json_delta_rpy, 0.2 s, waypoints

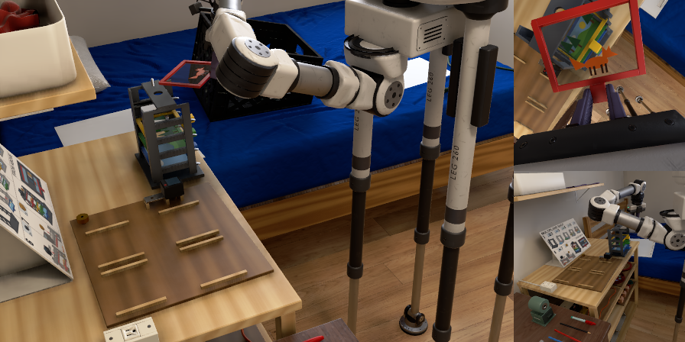R 426 -345 269, 14 -18 -97, -81 -58 -1, 23. Base. Camera 1178 928 878, -47 -71 -52, -81 58 -5

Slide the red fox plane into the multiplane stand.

{"arm": {"position": {"x": -51.5, "y": -16.1, "z": -7.1}, "rotation": {"roll": -0.4, "pitch": 0.3, "yaw": 13.3}, "grip": 0.00}, "base": {"forward": -0.1, "left": 0.1, "turn_left": 0.0}}
